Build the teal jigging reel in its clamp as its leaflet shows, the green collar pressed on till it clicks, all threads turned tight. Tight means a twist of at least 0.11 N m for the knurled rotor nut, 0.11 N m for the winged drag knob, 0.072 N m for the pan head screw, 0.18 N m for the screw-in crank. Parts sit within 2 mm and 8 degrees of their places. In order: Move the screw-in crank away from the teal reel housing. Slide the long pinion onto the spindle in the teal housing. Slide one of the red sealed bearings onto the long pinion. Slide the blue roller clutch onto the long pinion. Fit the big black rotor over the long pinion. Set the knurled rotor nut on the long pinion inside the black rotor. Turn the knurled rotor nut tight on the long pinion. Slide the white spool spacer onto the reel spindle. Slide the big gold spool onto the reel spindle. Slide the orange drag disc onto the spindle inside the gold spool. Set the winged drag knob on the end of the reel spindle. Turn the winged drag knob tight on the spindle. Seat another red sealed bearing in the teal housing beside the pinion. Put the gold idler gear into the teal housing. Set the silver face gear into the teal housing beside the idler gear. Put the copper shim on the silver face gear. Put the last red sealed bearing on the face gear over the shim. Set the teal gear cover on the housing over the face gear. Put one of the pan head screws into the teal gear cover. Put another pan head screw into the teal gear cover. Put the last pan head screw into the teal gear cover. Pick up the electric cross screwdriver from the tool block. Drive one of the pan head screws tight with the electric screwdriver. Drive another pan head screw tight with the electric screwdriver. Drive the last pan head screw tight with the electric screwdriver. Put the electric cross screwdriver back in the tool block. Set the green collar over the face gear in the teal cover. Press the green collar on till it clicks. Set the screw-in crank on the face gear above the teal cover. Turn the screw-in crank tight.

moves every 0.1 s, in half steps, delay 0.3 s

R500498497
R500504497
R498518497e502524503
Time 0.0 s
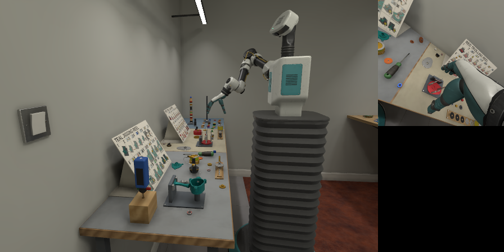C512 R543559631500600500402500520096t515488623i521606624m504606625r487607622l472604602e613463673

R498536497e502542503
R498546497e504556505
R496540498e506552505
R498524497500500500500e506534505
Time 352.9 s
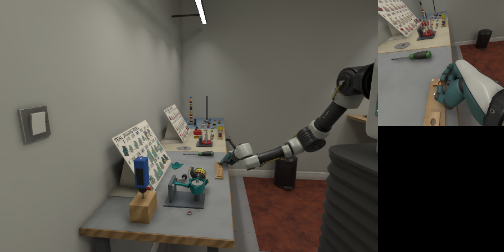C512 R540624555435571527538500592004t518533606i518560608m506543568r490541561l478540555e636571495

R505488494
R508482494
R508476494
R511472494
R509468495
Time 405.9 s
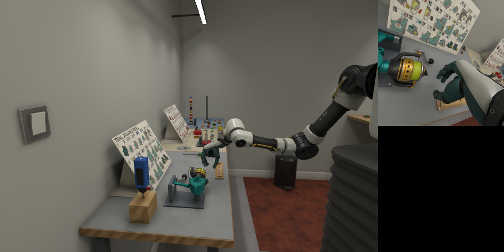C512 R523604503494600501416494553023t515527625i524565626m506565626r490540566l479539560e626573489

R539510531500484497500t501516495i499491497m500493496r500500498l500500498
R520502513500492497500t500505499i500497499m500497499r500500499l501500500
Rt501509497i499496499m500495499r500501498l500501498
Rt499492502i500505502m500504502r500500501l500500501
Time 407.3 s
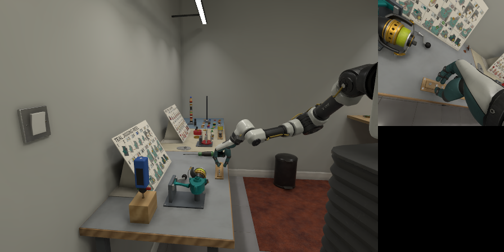C512 R535608514497600501408497539014t515532624i524561625m506562625r490540566l479539560e641555510

R492516493
R483536488
R485544487
R490534490
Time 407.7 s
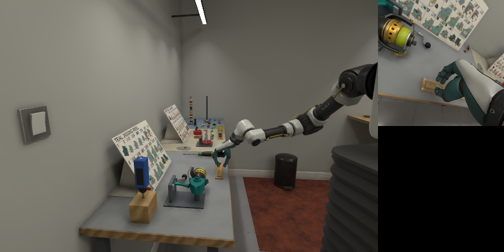C512 R535609514497600502408497538014t515532624i524561625m506562625r490540566l479539560e640557509

R496526495
R500522497
R502516499
R500508500
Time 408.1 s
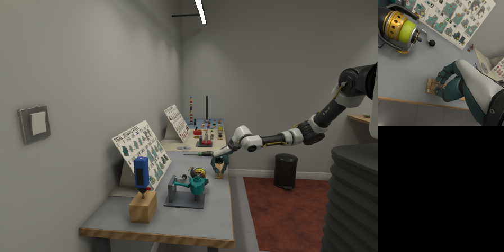C512 R532617512497600501408497538014t515532624i524561625m506562625r490540566l479539560e638566500

R500502500
hold
hold
R502496499m500501501
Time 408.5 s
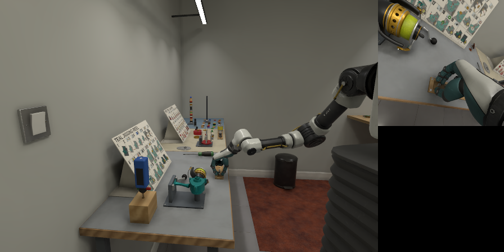C512 R532619512497600502408496538014t515532624i524561625m506561624r490540566l479539560e637567499

R502492499
Rm500501501
hold
hold
Rt500504500i500496500m500495500
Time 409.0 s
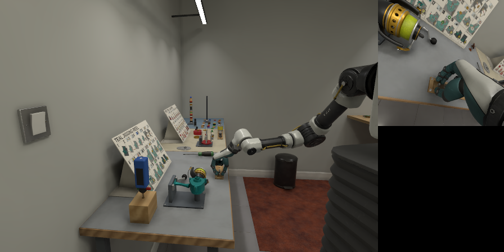C512 R533619512497600501408497539014t515532624i524561625m506562625r490540566l479539560e638567499

hold
Rt500504500i500496500m500495500
Rm500498499
R500498497t501505498i499497499m500497498r500500498l500501498
Rt500501500i500499500m500499500r500501500l501500500
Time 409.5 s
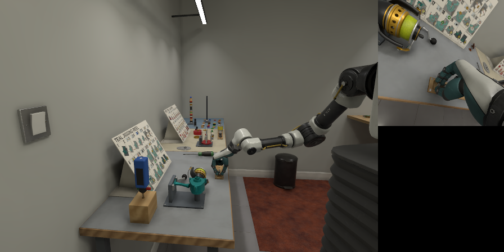C512 R533619512497600501408497539006t515536624i524557625m506557626r490540566l479539560e638567499

Rt500504499i500498499m500497499r500500498l500500499
Rr500500497l500500497
Rl500500497
Rr500500497l501501498
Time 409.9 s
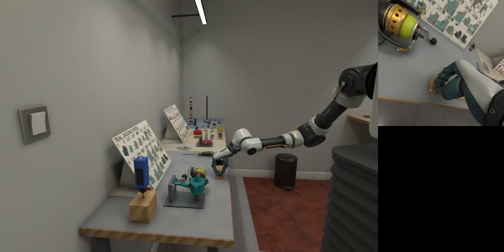C512 R533619512497600501408497539003t515538624i524556625m506555625r490540565l479539559e638567499

Rm500499500l501501498
Rr500501498l500501498
hold
R499492498t501502499
R499484498
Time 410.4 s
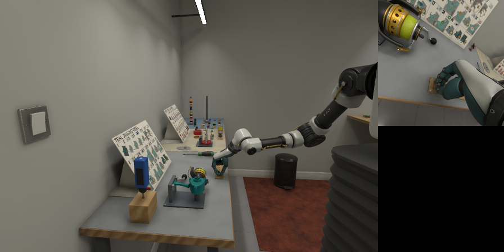C512 R533619512497600501408497539002t515538624i524555625m506554625r490540561l479540555e638567499

R499468498l500500501
R499450496500498500500
R487436483500492500500
R468428464499480498500
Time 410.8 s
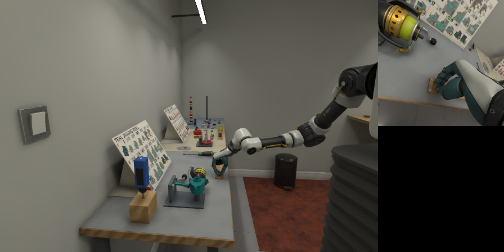C512 R532617512497600501408497539002t515538623i524555625m506554625r490541560l479541554e638566501

R450428448499468498500
R444434440499462498500
R444444437499460498500
R447452438497460500500t499503499
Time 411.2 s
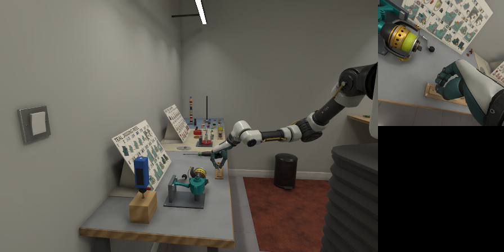C512 R528606508497600501405497530002t516538623i524555625m506554625r490541560l478541555e632562503

R450458435497458500500
R451464437497458500500l501500499
R451470437497460502500t500503500m500498499
R453478435497460502500
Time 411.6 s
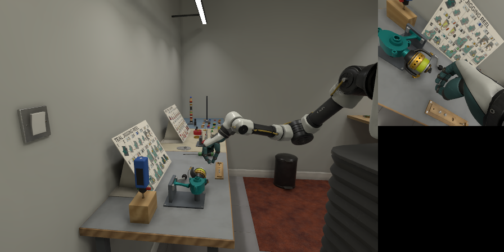C512 R517595496498600499400498504002t515538623i524555625m506554625r490541560l478541555e620565496

R454486434497460502500
R456494436497460502500
R457504437498460504500
R458512436500458503500
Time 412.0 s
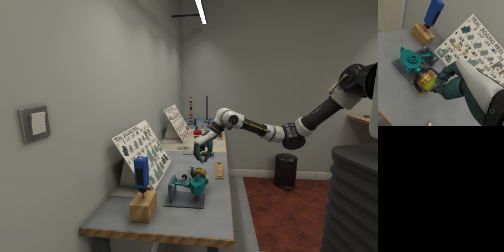C512 R508591484498600496403497476001t515538624i524555625m506554625r490541560l479541554e606566486

R463516442500462503500
R472514451498468501500
R483510468498480501500
R492502483
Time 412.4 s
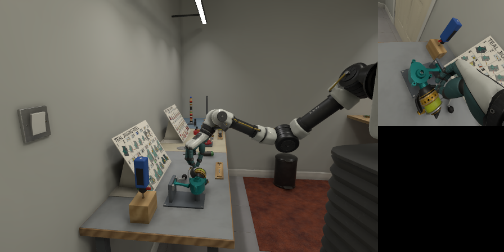C512 R499592471498600494414495450001t515538624i524555625m506554625r490541560l479540554e594564475

R501498494500498503500
hold
hold
hold
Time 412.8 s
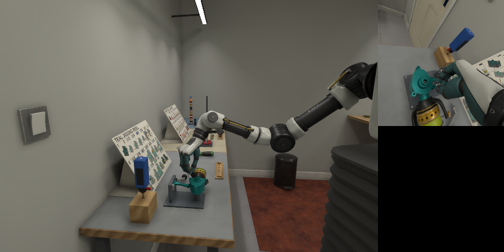C512 R495595466498600493420494440001t515538624i524555625m506554625r490541560l479540554e591563471

hold
R507502500
R511508501
R510510500499500498500
R503506500t501503499i499499500r499500501l500500501
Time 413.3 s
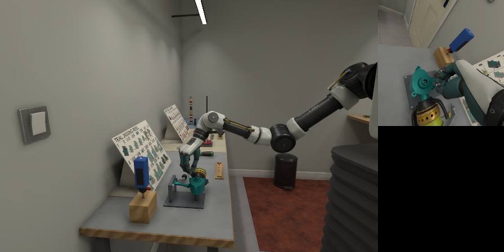C512 R495595466497600493420494440001t515538624i524555625m506554625r490541560l479540554e591563472

hold
R500498497
hold
hold
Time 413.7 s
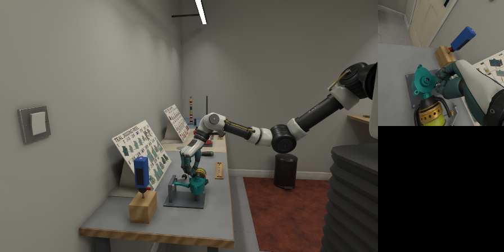C512 R496597466498600492420494440001t515539624i524556625m506554625r490541560l479541555e592563472

hold
hold
hold
hold
R503496498
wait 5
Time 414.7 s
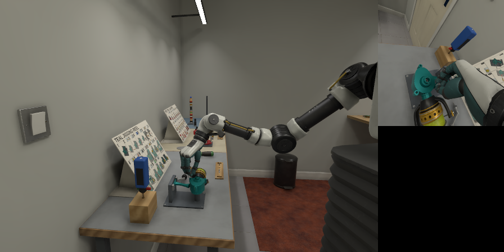C512 R496597466498600492420494440001t515539624i523556625m506554624r490541561l478541555e592564472

R500498497
R500500497t500504499i500497500r500501499l500500499
hold
Rm500498499
R502496499t500503499i500498499
Rt499502499i500499499r500500501l501500501
Rt499501499m500499500r500499501l501499501
